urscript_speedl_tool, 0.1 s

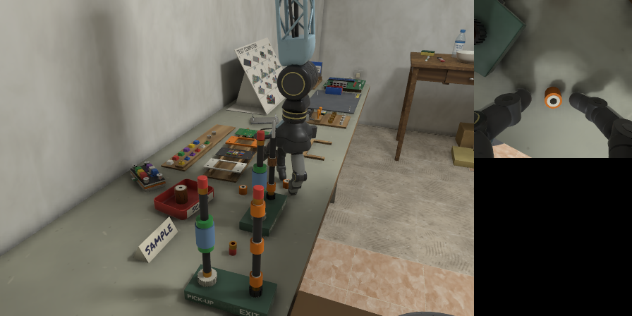R 136 474 847, -2 100 5, -26 -6 96, 47, tips 0 -40 175, 30 120 161, 0 31 178, -30 125 157. Camera 499, 0 43 90, 100 0 0

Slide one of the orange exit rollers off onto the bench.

speedl(in_tool([0.001, 0.002, -0.042, 0.00, 0.00, 0.00]), a=5)
rq_move(177)
set_thumb([0.000, 0.013, 0.002])
set_index([0.000, 0.000, 0.000])
set_middle([0.000, 0.000, 0.000])
set_ring([0.000, 0.000, 0.000])
